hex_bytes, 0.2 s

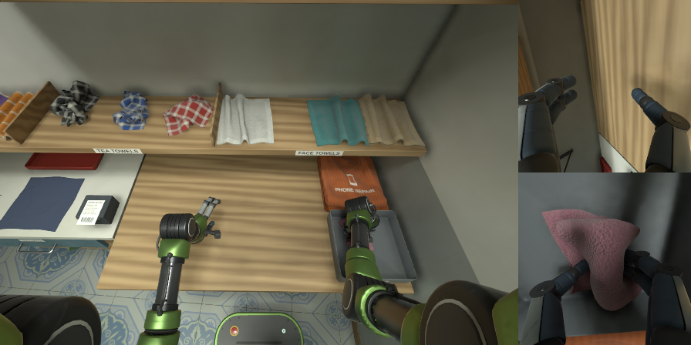R 410 973 380, -3 100 0, -100 -3 0, 43, tips 0 -30 145, 12 31 146, -12 30 146. L -167 791 382, 29 58 76, -20 81 -54, 79, tips 0 48 145, 12 -48 147, -12 -48 147. Base. Head 0 54. Camera 1002, 0 81 58, 100 0 0

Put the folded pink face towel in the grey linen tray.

7FF8087A3800800800A998007F280C8008008008008008008008008008008008005F6800800800800800800800800800800800800800800
